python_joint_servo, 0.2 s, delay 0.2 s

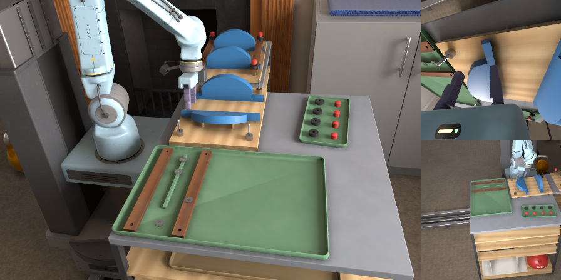R joints -16 -3 -3 137 -32 59 7, 331 19 75, 0 -22 -97, -2 97 -22, 50. Torso joints 239. Base. Camera 638 -971 654, -21 79 -58, 98 21 -6
arm.servo_j([-0.287, -0.053, -0.060, 2.385, -0.565, 1.030, 0.127])
arm.gripper.move(0.050)
torso.move(0.239)
base.move(0.000, 0.000, 0.000)

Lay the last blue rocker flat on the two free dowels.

arm.servo_j([-0.136, -0.027, -0.318, 2.283, -0.050, 1.110, -0.644])
